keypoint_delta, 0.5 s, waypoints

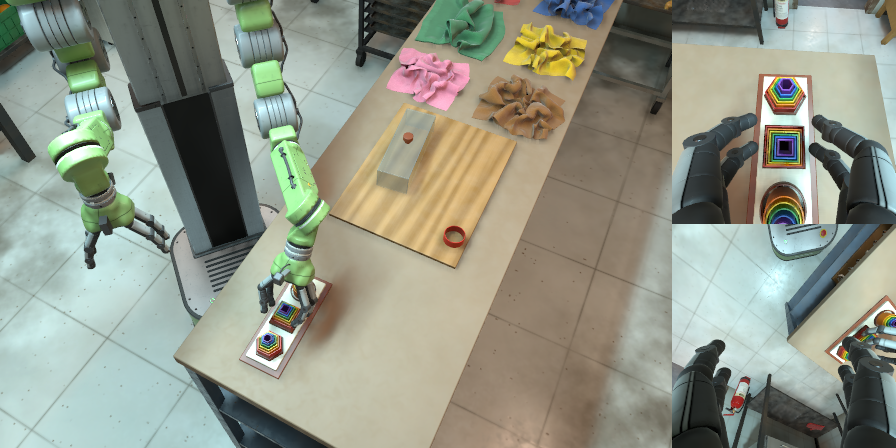R -441 964 625, 4 99 -11, 97 -1 22, 126, tips 18 -74 147, 18 74 147, -18 74 147, -18 -74 147. L -144 1167 584, -26 83 -50, -89 -1 45, 60, tips 18 38 147, 18 -38 147, -18 -39 147, -18 39 147. Base. Camera 1237, -2 82 58, 100 2 0

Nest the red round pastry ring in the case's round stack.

R500500500i500500500m500500500 L576460545508502488525502504t500500500i500500500m500500500r500500500 B500500500
